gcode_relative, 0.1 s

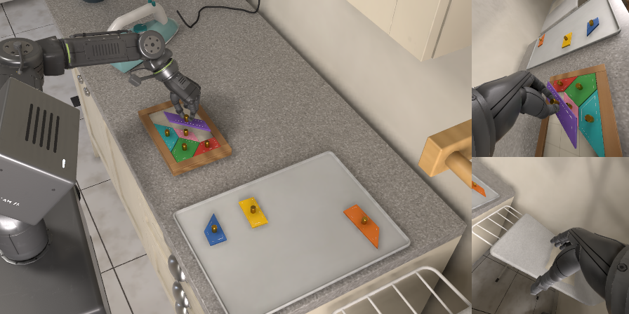R 460 -333 1185, 0 0 -100, 100 0 0, 81, tips 13 -10 103, 18 89 104, 3 90 105, -11 90 102, -24 88 86. L 420 492 994, 1 0 -100, -67 75 -1, 2, tips 13 -29 104, 13 -50 105, 5 -37 55, -8 -34 50, -18 -34 45. Base. Camera 159 -494 1937, 25 63 -73, 93 -37 0

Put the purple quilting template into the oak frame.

T1 G91 G1 X-0.1 Y0.3 Z0.1
T2 G91 G1 X-6.2 Y10.1 Z-2.8 A0.0 B0.0 C0.0 S0.1
